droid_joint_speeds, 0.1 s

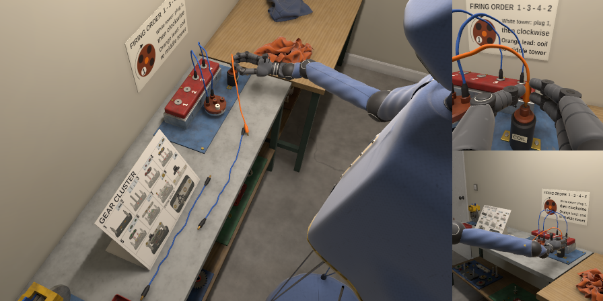R joints 24 30 -11 54 -33 30 106, 1008 -429 926, 85 53 1, 53 -85 5, 6, tips 0 -15 176, 15 12 177, -15 14 178. Torso joints 923. Base. Camera 2 592 2148, 43 -41 -80, -69 -72 -1

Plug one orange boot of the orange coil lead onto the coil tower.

[0.02, 0.00, -0.01, -0.05, 0.00, 0.03, -0.01, 1.00, 0.000, 0.000, 0.000, 0.000, 0.000, 0.000, 0.000, 0.000, 0.000, 0.000, 0.000, 0.000, 0.00]
